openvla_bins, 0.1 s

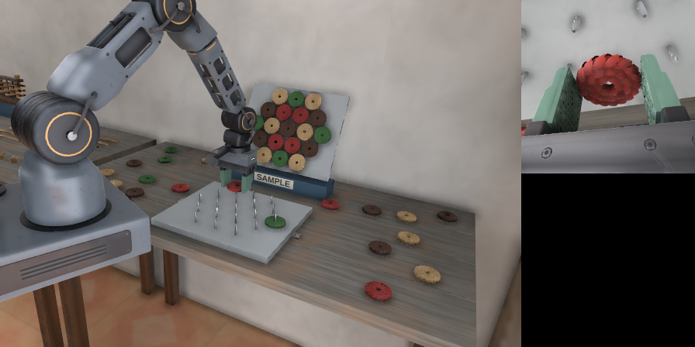R -68 29 1094, -6 92 38, -88 -23 42, 55. Base. Camera 524, 6 -93 -37

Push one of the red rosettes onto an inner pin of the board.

138 131 128 128 126 126 123 128 128 128
